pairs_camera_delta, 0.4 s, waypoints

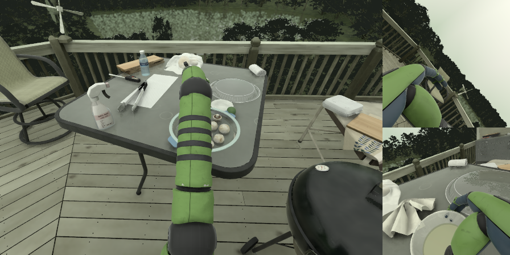R 22 -268 1142, -28 20 94, 91 -26 32, 107, tips 16 -23 142, 23 99 144, 6 98 144. L -516 137 146, 12 -62 78, 98 17 -2, 118, tips 15 27 141, 23 -110 144, 6 -110 144. Camera 1516, 0 -77 -63

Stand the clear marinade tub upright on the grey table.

R: position x=+0 y=+1 z=+1 rotation rx=+0.0 ry=+0.1 rz=-0.1 grip=+3 thumb thumb_x=+0 thumb_y=-2 thumb_z=-1 index index_x=+0 index_y=+1 index_z=+0 middle middle_x=+0 middle_y=+1 middle_z=+0 | L: position x=+0 y=+0 z=+0 rotation rx=+0.1 ry=+0.0 rz=+0.0
